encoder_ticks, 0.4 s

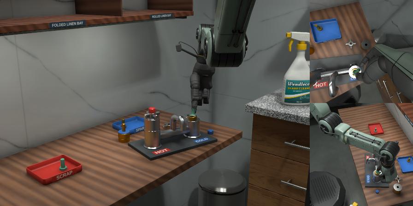R joints 61 36 60 5 -98 9, 398 -475 113, -17 62 -77, 31 -71 -63, 12, tips 19 35 148, 20 80 150, 8 52 89, -13 49 79. Torso joints 758. Camera -122 720 517, 48 -83 -29, -87 -49 -1
2739,2460,2731,2101,933,2154,12,19,35,148,20,80,150,8,52,89,-13,49,79,758

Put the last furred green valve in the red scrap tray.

2738,2449,2739,2102,936,2155,10,19,37,148,20,78,150,8,52,89,-13,49,79,758
